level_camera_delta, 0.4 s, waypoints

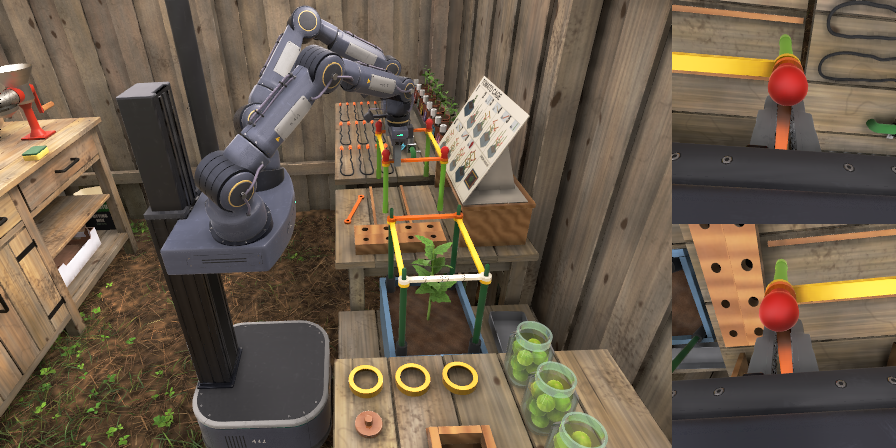R 158 576 1267, -1 100 0, 0 0 100, 12. L 157 576 1527, -1 100 -1, 0 1 100, 12. Base. Camera 1561, -3 53 85, 100 6 0

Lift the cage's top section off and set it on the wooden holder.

R500554500500500499488 L500553500500500499488 B500500500
